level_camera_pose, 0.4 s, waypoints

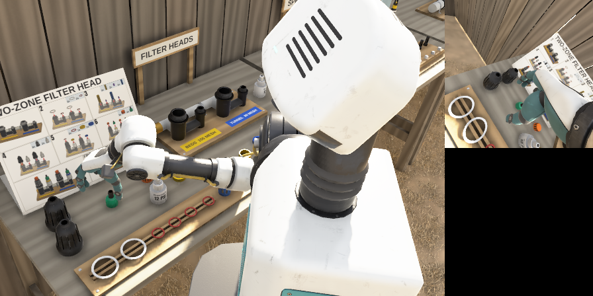R -246 809 770, 0 100 0, -95 0 33, 79, tips 15 0 124, 24 94 125, 6 94 125, -10 40 66, -22 39 59. Base. Camera 987, 4 65 76, 100 -6 0
R439702442500600500405500533079t500500500i500500500m500500500r500500500l500500500 B500500500

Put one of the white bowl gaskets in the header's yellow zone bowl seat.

R458736429500600500410500544080i500501500
